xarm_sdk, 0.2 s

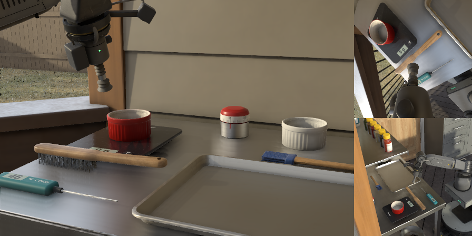R 601 38 154, 37 2 -93, -52 -82 -23, 40. Base. Camera -49 -374 301, 89 39 -25, 40 -92 -2
arm.set_servo_cartesian([600.7, 37.9, 154.4, -166.4, -16.9, -36.5])
arm.set_gripper_position(850)
base.move(0.0, 0.0, 0.0)

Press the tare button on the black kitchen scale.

finish()
